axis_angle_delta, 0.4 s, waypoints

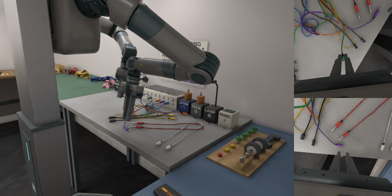R 233 -133 77, -23 1 -97, -5 -100 0, 22. L 352 89 121, -11 22 -97, -91 -43 0, 13. Base. Camera -338 -924 460, 64 72 -28, 75 -66 0

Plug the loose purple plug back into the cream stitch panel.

right position: 0.8 1.5 0.0; rotation: 0.00 0.00 1.00 44.2
left position: 0.0 0.0 0.0; gripper: 0.0
base: 0.0 0.0 0.0
